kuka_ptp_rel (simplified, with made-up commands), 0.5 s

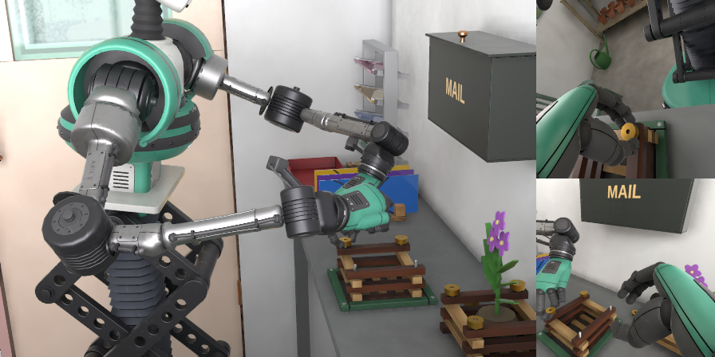R joints -6 54 18 104 118 -59 -30, 454 -297 212, 7 70 -71, 84 34 43, 32, tips 15 23 125, 24 71 126, 6 70 125, -10 40 66, -22 39 59. L joints 70 7 -73 65 97 -90 -91, 433 -67 90, 0 0 -100, 81 59 0, 19, tips 16 -30 124, 24 -63 125, 6 -64 126, -10 -42 56, -22 -41 51. Torso joints 248. Base. Camera 402 -1432 641, -8 95 -29, 100 7 -4

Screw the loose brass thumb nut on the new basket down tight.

R: PTP_REL {A1 0.10, A2 -0.10, A3 -0.16, A4 -0.30, A5 0.05, A6 -0.11, A7 -0.24}
R: GRIP(32.6)
L: PTP_REL {A1 -6.06, A2 14.24, A3 1.26, A4 22.88, A5 -11.49, A6 23.43, A7 43.01}
L: GRIP(27.8)
L: SET_thumb({thumb_x 0.1, thumb_y 5.9, thumb_z 0.2})
L: SET_index({index_x -0.5, index_y -6.3, index_z -0.6})
L: SET_middle({middle_x 0.1, middle_y -6.5, middle_z 0.3})
SET_torso({t1 0.9})
